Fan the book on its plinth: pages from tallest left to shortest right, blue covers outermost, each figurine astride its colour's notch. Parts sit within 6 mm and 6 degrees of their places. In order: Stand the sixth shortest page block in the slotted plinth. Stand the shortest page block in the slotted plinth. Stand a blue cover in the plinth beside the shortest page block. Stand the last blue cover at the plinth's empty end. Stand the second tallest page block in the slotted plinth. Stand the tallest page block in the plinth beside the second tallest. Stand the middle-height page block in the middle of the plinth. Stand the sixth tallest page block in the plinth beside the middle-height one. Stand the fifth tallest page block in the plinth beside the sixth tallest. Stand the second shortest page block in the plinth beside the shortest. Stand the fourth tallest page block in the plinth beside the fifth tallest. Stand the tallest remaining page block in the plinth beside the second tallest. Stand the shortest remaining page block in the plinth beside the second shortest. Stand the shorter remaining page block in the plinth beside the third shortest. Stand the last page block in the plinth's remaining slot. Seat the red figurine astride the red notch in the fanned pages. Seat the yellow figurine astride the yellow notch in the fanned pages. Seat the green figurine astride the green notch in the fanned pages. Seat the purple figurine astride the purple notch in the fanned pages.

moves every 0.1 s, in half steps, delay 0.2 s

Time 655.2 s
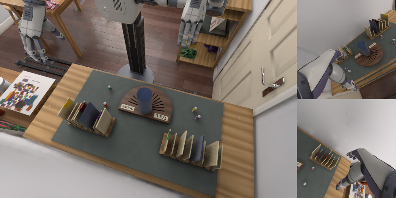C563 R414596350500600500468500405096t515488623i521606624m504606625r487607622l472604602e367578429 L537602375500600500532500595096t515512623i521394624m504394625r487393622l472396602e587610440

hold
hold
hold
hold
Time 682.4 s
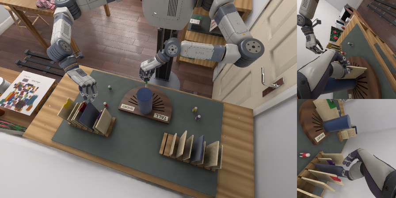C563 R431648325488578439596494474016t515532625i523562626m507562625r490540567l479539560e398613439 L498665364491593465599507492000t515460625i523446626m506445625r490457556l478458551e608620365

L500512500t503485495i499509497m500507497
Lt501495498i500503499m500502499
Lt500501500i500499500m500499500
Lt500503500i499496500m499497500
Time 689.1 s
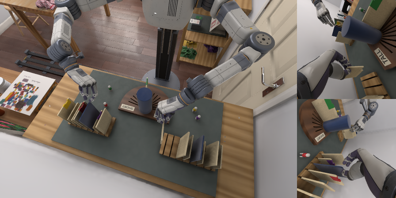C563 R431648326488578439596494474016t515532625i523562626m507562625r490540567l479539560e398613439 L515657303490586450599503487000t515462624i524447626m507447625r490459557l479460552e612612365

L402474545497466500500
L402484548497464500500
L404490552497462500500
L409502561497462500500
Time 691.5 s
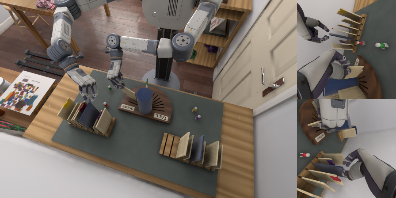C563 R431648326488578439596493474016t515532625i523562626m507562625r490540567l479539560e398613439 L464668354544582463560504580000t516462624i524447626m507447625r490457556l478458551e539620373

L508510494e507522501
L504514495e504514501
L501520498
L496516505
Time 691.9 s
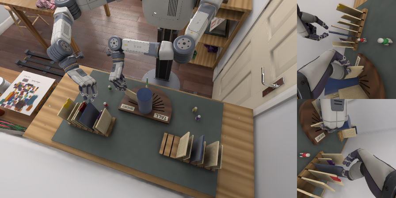C563 R431648326488578439596494474016t515532625i523562626m507562625r490540567l479539560e398613439 L467670352546580461559505581000t516462624i524447626m507447625r490457556l478458551e540623373

L494506508503500503500
L504498498510500513500
L516496487516500521500
L517496486514500517500
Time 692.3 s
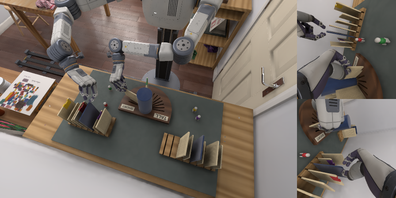C563 R431648326488578439596494474016t515532625i523562626m507562625r490540567l479539560e398613439 L466673353545581462559505581000t516462624i524447626m507447625r490457556l478458551e540625374

L508498494506500508500
hold
hold
hold
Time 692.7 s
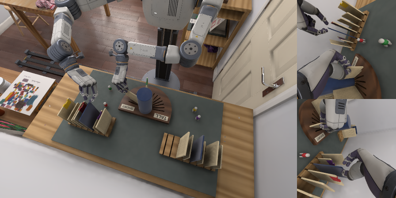C563 R432648325488578439596494474016t515532625i523562626m507562625r490540567l479539560e398613439 L469672351536588469558505581000t516462624i524447626m507447625r490457556l478458551e547627370

hold
hold
R496516486 L499506502497500497500
R494534474502500501500 L496512502495500493500
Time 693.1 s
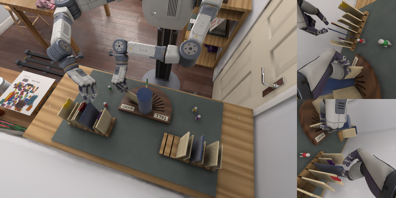C563 R431648326488578439596493474016t515532625i523562626m507562625r490540567l479539560e398613439 L468672351536588468558505581000t516462624i524447626m507447625r490457556l478458551e547627370

R493538471 L496516502
R495530478 L498512499
R499514489
R501504498500502500500 L502502501
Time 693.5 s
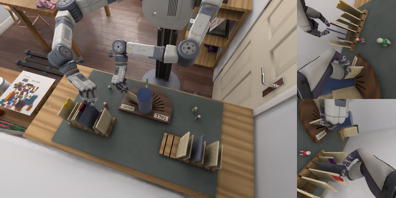C563 R430653322488579439596494474016t515532625i523562626m507562625r490540567l479539560e400615435 L468674351539586467558505581000t516462624i524447626m507447625r490457556l478458551e545627371

hold
R499500502t500506500i500494500m500495500 Lt502487495i498507497m499506497
Lt501495499i499502499m499502499
Rt500506500i500494500m500494500 Lt500501500i500499500m500499500
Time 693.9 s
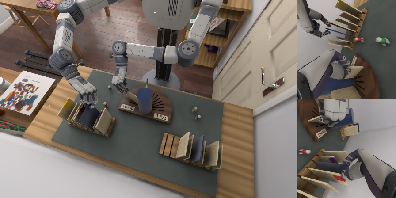C563 R430655320488579440596494473016t515532625i523562626m507562625r490540567l479539560e401616434 L468675351539586467558505581000t516462624i524447626m507447625r490457556l478458551e546628371

Rt500506500i500493500m500494500 Lt500503500i500497500m500497500
R500500500t500505500i500494500m500494500 Lt500505500i500495500m501495500
Rt500501499i500498499m500494499 Lt500506500i500492500m500493500r500502503l500501503
Rt501510497i499495498m499497498r500500499l500500499 Lt500503500i500495500m500495500r500502506
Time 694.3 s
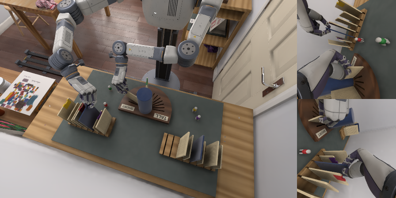C563 R430655320488579440596494473004t515537625i524556626m507557626r490540567l479539560e401616434 L468675351539586467559505581002t515463624i524446626m507445625r490457556l478458551e546628371

Rt501517493i498493496m499496496r500500497l501500497 Lm499498500r500501504l501502506
Rt502523491i498491496m499494496 L500498500t500499500r500501503l500501503
R500492500t502521492i498490496r500500497l501501497 L497492503r500500502
R500482500t502519493m499492496r500500497l501500497 L492482506l500500502
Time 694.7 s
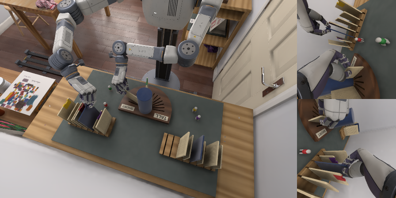C563 R430655320488579440596494473001t515538625i524554626m506554625r490540565l479539559e401616434 L468675351539586467558505581014t515468624i524439626m507439625r490459561l478460554e546628371

R500468500i497489496r500500497 L486468514r500500502
R500460503500498500500t502518493r500500497l500500498 L484456515500502500500t500501500i500499500m500498500r500500502
R501446514498494499500r500500497l500500498 L502440507500512500500r500500502l500500502
R505440528498488499500e487474518 L525430492500524500500m500499500r500500502e546458468
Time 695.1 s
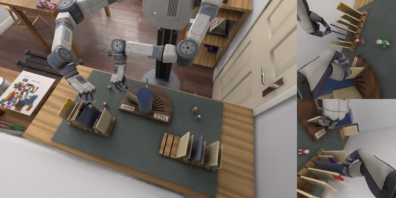C563 R430653320488579440596494473000t515540625i524554626m506555625r490540562l479539555e401615433 L467672352539586467559505581013t515468624i524439626m506439625r490459563l478460557e544626372

R507432551499482502500m500491496r500501497l500501498 L553422474501532498500
R507430569499474502500 L571420463501536498500r500501501l501500501
R499444578497468500500 L583428455501536498500
R495464577498464499500 L587436450500534500500
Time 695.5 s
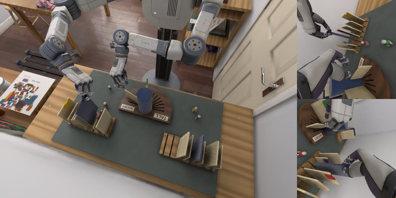C563 R431641326493578438598494480000t515540625i524554626m505555625r491540559l479539553e399611437 L470658351534586461569505572015t515469624i524438626m506438625r490459565l478460559e552619366

R491486566498462499500r499501499l500501499 L589450444501534498500e632474481
R493496552498460499500 L594462438501532498500e638480492
R499504536498460499500 L595474434503532500500e636484503
R506508524500460500500r500502499l500501499 L598484431503530500500
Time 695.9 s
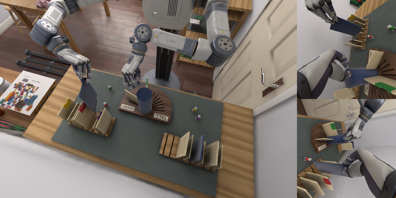C563 R431632341507577437600494504000t515540625i524554626m506555626r490541557l479540552e395610446 L487645341524586454585504553015t515468624i524438626m506438625r490460566l479460560e578613360

R515512510500460500500 L599488429501530498500
R519512503499462502500 L599492429500530500500
R524514497497462500500e520502454 L596496430500530500500
R526514494500462500500e526498448 L596496427501530498500
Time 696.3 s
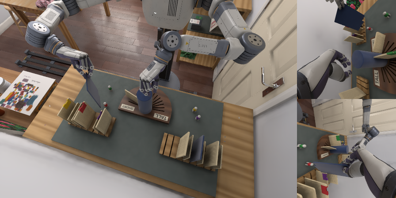C563 R431633346522576440596494528000t515540625i524554626m506555626r490542556l478542551e396612443 L504641330515586451593503535015t515468624i524438626m506438625r490460566l479460560e604611362

R530514489500462500500e531498442 L595498428501532498500
R530514486500464500500 L595500428500532500500
R526514488497468500500 L596504427500532500500
R519508490497478500500 L595504426501532498500
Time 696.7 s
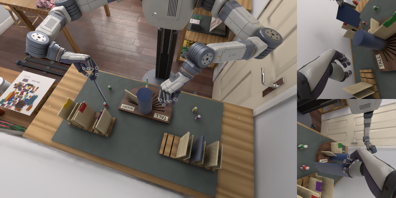C563 R438636346540576448583494555000t515540625i524554626m506555626r490543556l478542550e401612433 L525640314504586450599502512015t515468624i524438626m506438625r490460566l479460560e622611369

R510504495500488500500 L592510426501534498500
L586514426500534500500
L574524432498532499500e479508488
L556528440500528497500
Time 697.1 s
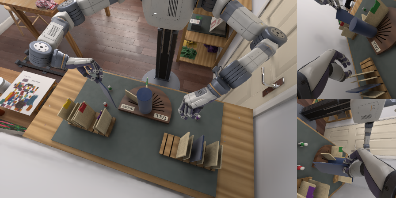C563 R442638344548575455573495568000t515540625i524554626m506555626r490543556l478542550e406612425 L544641299493587451599502490015t515468624i524438626m506438625r490460566l479460560e628613373

L536526454500522497500
L523522470500516500500
L510512485
L504504495498504499500
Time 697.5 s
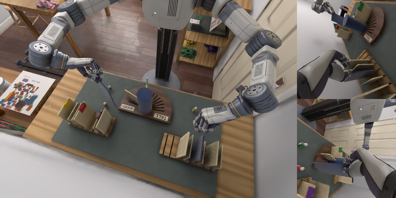C563 R442638344548575455573495568000t515540625i524554626m506555626r490543556l478542550e406612425 L556646287484587453596502471015t515468624i524438626m506438625r490460566l479460560e623615370

hold
hold
L500500500
R500500500
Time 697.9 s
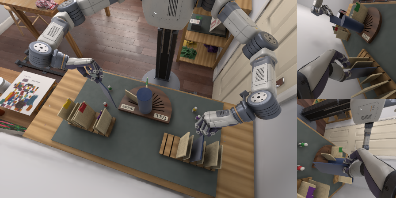C563 R442638344548575455573495568000t515540625i524554626m506555626r490543556l478542550e406612425 L558647285482587453594502467015t515468624i524438626m506438625r490460566l479460560e620616369

hold
R504502501500494500500
R511504499500486500500
R520508498500478500500
R528510498498472499500
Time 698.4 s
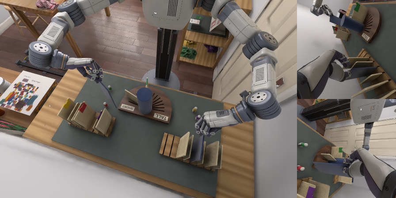C563 R442638344548575456572495569000t515540625i524554626m506555626r490543556l478542550e407612424 L558647285482587453594502467015t515468624i524438626m506438625r490460566l479460560e620616369

R533512499500468497500
R534514500501466498500
R538520501501466498500
R541526504500470500500
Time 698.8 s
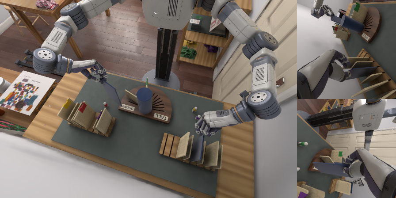C563 R448640344556575465558494581000t515540625i524554626m506555626r490543556l478542550e412613418 L558647285482587453594502467015t515468624i524438626m506438625r490460566l479460560e620616369

R540530505500478500500
R532526506500486500500e513508488
R520516504500492500500e507502495
R509506502
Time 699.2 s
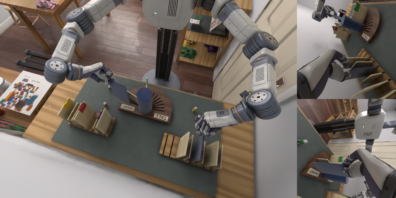C563 R456645345563574478540494591000t515540625i524554626m506555626r490543556l478542550e420615411 L558648285482587453594502467015t515468624i524438626m506438625r490460566l479460560e620616369

hold
hold
hold
R507502501498500496500
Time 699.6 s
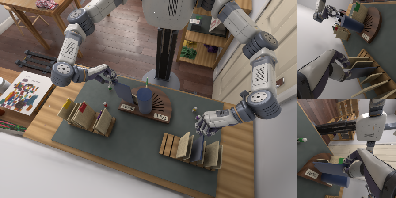C563 R459647346564575480537494593000t515540625i524554626m506555626r490543556l478542550e421615410 L558647285482587453594502467015t515468624i524438626m506438625r490460566l479460560e620616369

R513506503498500493500
R517508504498500490500
R516508503496500492500
R513508500497500495500
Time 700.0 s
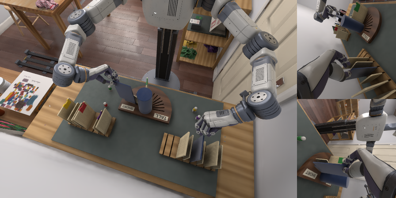C563 R460648346566572479537493593000t515540625i524554626m506555626r490543556l478542550e420616411 L558647285482587453594502467015t515468624i524438626m506438625r490460566l479460560e620616369

R508508499498500496500
R506514500
R502520501
R496516502
